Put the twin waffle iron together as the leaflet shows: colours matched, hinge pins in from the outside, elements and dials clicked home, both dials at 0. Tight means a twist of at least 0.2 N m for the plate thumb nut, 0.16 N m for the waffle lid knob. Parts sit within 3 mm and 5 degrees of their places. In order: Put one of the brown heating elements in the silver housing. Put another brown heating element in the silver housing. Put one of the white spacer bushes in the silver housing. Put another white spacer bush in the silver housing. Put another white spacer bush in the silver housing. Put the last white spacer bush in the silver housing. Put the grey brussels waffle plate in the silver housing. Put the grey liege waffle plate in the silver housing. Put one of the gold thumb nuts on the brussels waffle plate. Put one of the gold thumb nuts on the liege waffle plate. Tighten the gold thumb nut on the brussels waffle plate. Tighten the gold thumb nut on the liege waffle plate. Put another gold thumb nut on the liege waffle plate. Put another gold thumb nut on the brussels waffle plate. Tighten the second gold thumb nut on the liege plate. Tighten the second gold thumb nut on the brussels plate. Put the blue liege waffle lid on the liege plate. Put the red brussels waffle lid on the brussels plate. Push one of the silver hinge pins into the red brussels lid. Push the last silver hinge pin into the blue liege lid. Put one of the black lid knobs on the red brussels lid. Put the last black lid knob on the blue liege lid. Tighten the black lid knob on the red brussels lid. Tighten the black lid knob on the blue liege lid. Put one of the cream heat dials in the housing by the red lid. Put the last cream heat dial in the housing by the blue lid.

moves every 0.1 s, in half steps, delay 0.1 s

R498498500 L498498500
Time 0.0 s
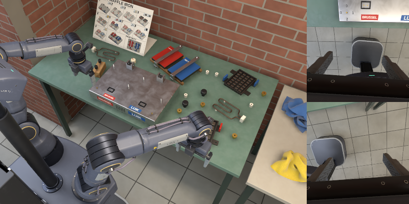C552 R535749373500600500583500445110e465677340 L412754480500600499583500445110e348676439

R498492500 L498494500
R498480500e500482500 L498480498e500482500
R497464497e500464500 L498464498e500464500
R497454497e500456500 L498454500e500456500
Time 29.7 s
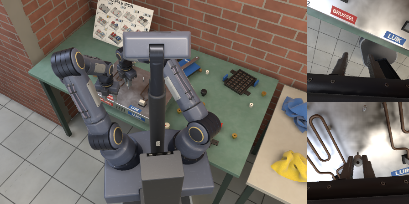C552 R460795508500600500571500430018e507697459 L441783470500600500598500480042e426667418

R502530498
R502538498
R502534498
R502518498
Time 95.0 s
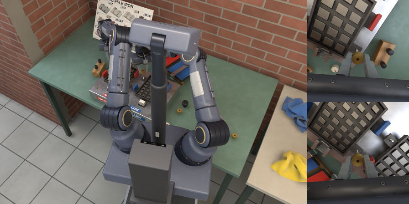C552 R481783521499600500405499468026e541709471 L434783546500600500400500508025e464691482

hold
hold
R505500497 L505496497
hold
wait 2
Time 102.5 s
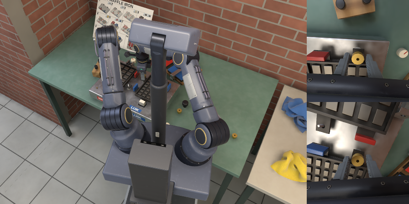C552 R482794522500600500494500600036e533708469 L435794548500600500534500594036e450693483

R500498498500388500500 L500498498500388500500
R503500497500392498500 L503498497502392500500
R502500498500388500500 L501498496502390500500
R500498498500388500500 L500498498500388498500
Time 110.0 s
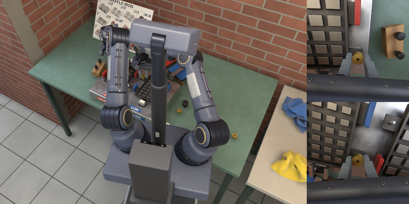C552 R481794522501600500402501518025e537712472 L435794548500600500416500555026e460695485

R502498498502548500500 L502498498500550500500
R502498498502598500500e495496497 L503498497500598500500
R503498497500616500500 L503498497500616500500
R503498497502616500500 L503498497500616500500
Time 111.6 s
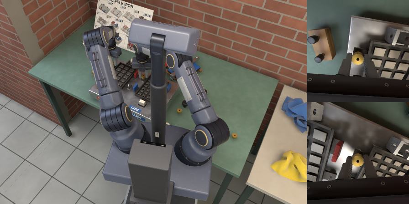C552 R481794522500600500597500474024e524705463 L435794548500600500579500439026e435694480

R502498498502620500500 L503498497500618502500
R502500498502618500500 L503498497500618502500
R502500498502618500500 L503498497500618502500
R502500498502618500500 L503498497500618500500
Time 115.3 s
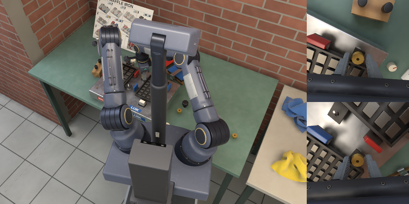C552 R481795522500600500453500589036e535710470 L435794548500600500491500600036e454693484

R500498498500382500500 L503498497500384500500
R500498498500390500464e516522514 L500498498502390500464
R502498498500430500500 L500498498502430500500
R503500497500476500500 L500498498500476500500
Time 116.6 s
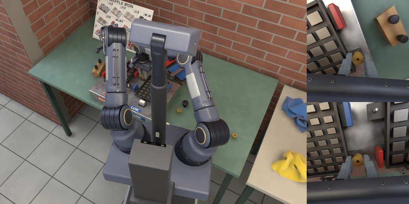C552 R481795522500600500431500572026e536711471 L435794548500600500465500594025e455694484

R501498496500618500500 L503498497500618500500
R501498496500618500500 L503498497500616500500
R500498498500618500500 L503498497500618500500
R500498498500618500500 L503498497498620502500
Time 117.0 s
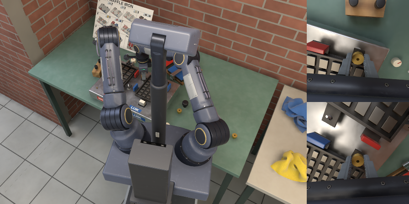C552 R482795522500600500512500599026e532708468 L435794548500600500550500587025e448693482

R500498498500618500500 L500498498498618502500
R500498498502620500500 L500498498498618500500
R500498498502618500500 L502498498500618500500
R500498498500620500500 L502498498500620502500
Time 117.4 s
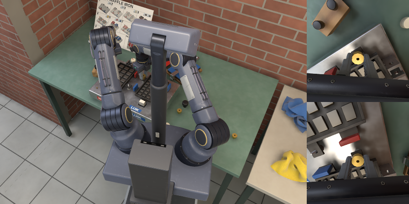C552 R481795522500600500584500554026e528706466 L435794548500600500599500517024e441693481

R500498498500618500500 L502498498500618502500
R500498498500618500500 L502498498500618502500
R500498498502620500500 L502498498500620502500
R500498498502618500500 L502498498500620502500
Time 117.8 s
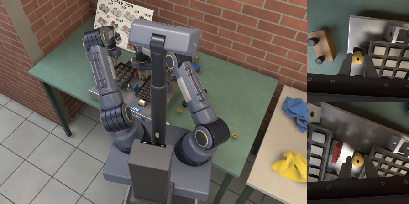C552 R481795522500600500595500469026e523705463 L435794548500600500576500435024e434695480

R500498498500620500500 L504498499500620500500
R500498498500620500500 L504498499500620500500
R500498498500620500500 L504498499500620500500
R500498498500620500500 L505498497500618500500
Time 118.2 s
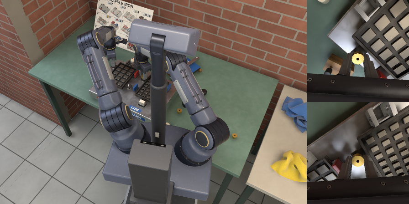C552 R481795522500600500537500407026e518705460 L435794548500600500497500400024e429697480

R502498498500620500500 L505498497500618502500
R502498498500616500500 L505500497500618502500
R502498498500618500500 L505500497500620500500
R502498498500612500510 L505500497498612500512
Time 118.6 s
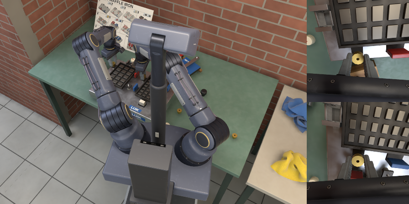C552 R481795522500600500450500413026e513705457 L435794548500600500420500440024e423699479

R500498498500568500500 L505498497498568500500
hold
L503498497500504500500
R505500497500500500500 L503498497
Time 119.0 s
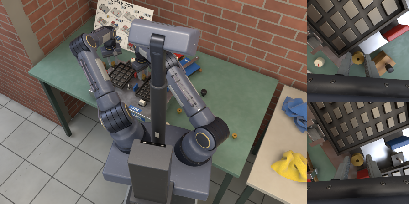C552 R481795522500600500427500432036e511706456 L435794548500600500406500467036e422701479

hold
hold
hold
R501498496502452500500 L501498496500452500500
R501498496502406500500 L501498496500406500500
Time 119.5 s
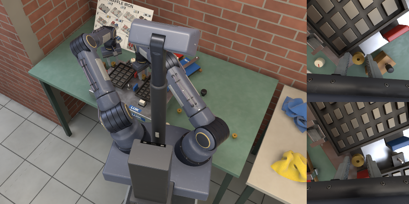C552 R481795522500600500429500429036e512705456 L435795548500600500407500463036e423700479

R503498497500388500500 L502498498500388500500
R502498498500386498500 L502498498500386500500
R502498498500386500500 L500498498502386500500
R501498496500390500500 L500496498502388500500
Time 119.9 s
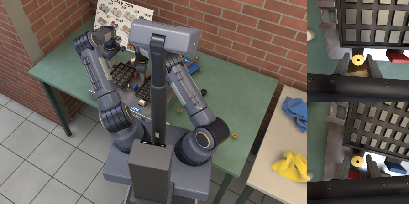C552 R481795522500600500505500400036e517705459 L435795548500600500465500406036e428697480

R503498497500390500500 L501498496500388500500
R501498496500388500500 L500498498500388500500
R503498497500386500500 L500498498500388500500
R503498497500386500500 L503498497500386500500
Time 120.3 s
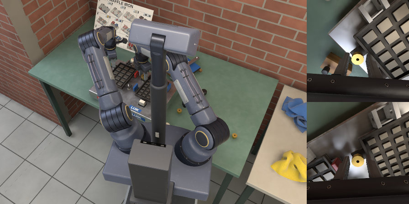C552 R481795522500600500577500436036e521705462 L435795548500600500546500411036e433695480

R502498498500386500500 L503498497502386500500
R502498498500388500500 L502498498502388500500
R502498498500386500500 L500496498500386498500
R503498497500388500500e525510518 L501498496500388498500
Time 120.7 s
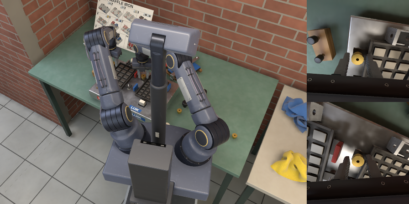C552 R481795522500600500599500516036e526706465 L435795548500600500597500476036e439694481

R502498498502386500500 L501498496500386500500
R502498498502388500500 L502498498500388500500e523502507
R500498498500388498500 L500498498500388500500
R501500496500388498500 L501498496500388500500
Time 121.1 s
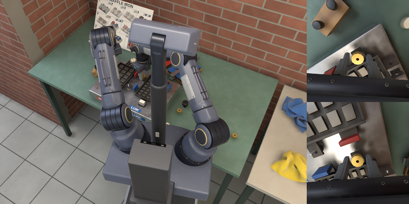C552 R482795522500600500554500584036e531707468 L435795548500600500582500557036e444693482

R500500498500388500500 L503498497502388500500
R502498498500386500500 L503498497502386500500
R502498498500388500500 L500496498500388500500
R501498496500386500500 L500496498500386500500
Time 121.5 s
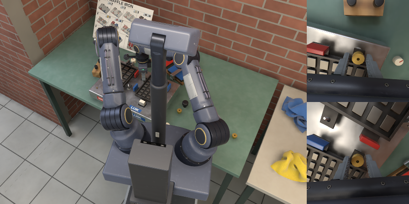C552 R481795522500600500473500596036e534710470 L435795548500600500513500599036e451693483

R502500498500386500500 L500498498500386500500
R500498498500394500465 L501498496500396500464
R500498498502436500500 L500498498502436500500
R501498496502476500500 L502498498
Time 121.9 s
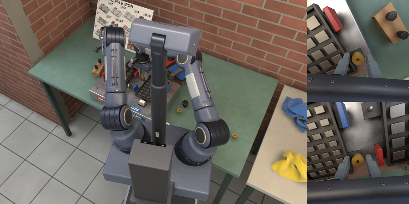C552 R481795522500600500413500549036e537712472 L435795548500600499439501579036e457694484

hold
R502498498500500500500 L503498497500500500500
hold
hold
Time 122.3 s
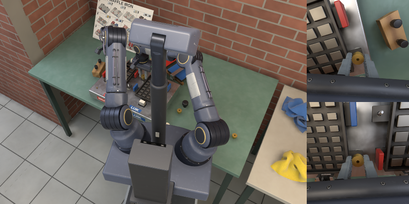C552 R481795522500600500411500545025e537712472 L435795548500600500436500577026e457694484

hold
R502498498500550500500 L503498497500550500500
R502498498500598500500 L503498497500598500500
R502498498500616500500 L501498496500618500500
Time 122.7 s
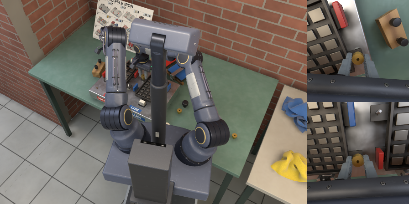C552 R481795522500600500424500565024e535711471 L435795548500600500455500589026e454694484

R502498498500618500500 L503498497498620500500
R502498498500616500500 L503498497498618502500
R502498498502618500500 L503498497500618502500
R501498496502616500500 L503498497498616500500
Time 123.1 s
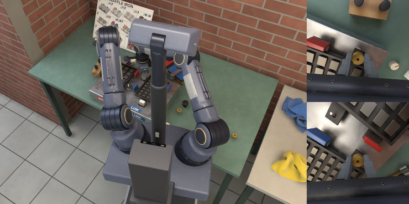C552 R481795522500600500501500600024e532708468 L435795548500600500540500592026e447693483

R501498496500620500500e485496493 L503498497498620500500
R500498498500616500500 L503498497498618500500
R500498498502616500500 L503498497500618500500
R500498498502618500500 L503498497500616502500
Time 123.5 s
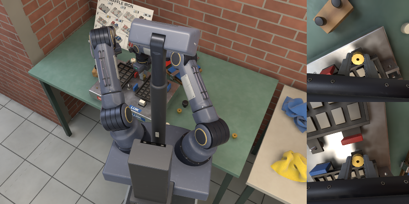C552 R481795522500600500578500563024e528706466 L435795548500600500596500527026e440693481

R500498498502616500500 L503498497500616502500
R500498498502616500500 L503498497500616502500
R500498498502618500500 L503498497500616502500
R500498498502616500500 L503498497500616502500
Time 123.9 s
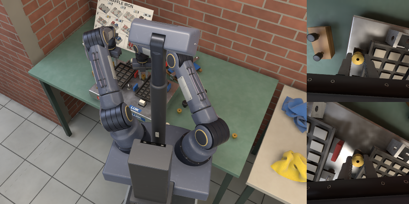C552 R481795522500600500598500480024e523705463 L435795548500600500582500443026e434695480

R500498498500614500500 L503498497500616502500
R500498498500618500500 L503498497500618502500
R500498498502614500500 L503498497500614500500
R500498498502598500500 L503498497500598500500
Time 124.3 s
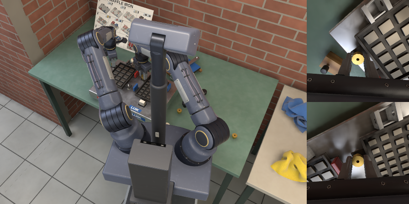C552 R481795522500600500549500413024e519705460 L435795548500600500511500401026e428697480

R500498498502582500500 L503498497500582500500
R502498498502566500500 L502498498500566500500
R502498498500554502500 L500498498500554500500
R502498498500536502500 L500498498500534500500
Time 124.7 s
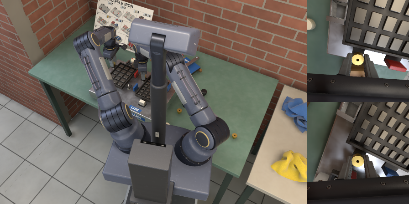C552 R481795522500600500495500400024e516705459 L435795548500600500456500410024e425699479

hold
hold
R503498497500506500512 L502498498502504500512
hold
L500498498500504500500
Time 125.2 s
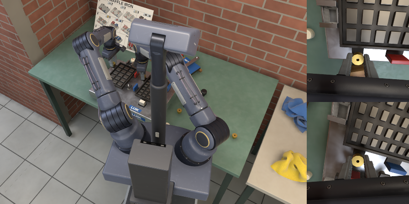C552 R481795522500600500486500401024e516705459 L435795548500600500448500414024e425699479

hold
hold
R500498498
hold
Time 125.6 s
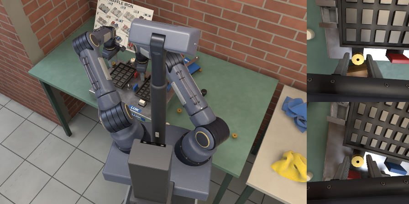C552 R481795522500600500484500401036e516705459 L435795548500600500447500415036e425699479

L502498498
hold
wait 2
R503472497 L501470496
R505446495500496500500 L501444496
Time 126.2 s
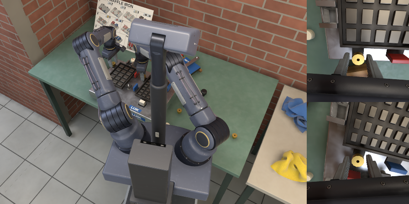C552 R481793522500600500484500401036e516704458 L435793548500600500447500415036e425698479

R524440491502480500500 L503434497
R548452486500460500500 L502438498
R571464482500440500500 L502436498
R587468478500426500500 L502430498
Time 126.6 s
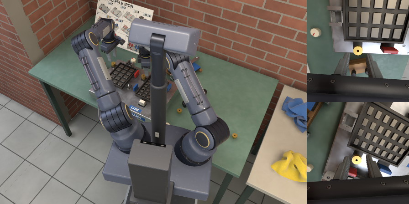C552 R490783520500600500511500401036e524693455 L435779548501600500447500415036e426693475

R595470475500418498500 L501436496
R594474473500418498500 L503454497
R593476475500418500500 L500476498
R597474476498418500500
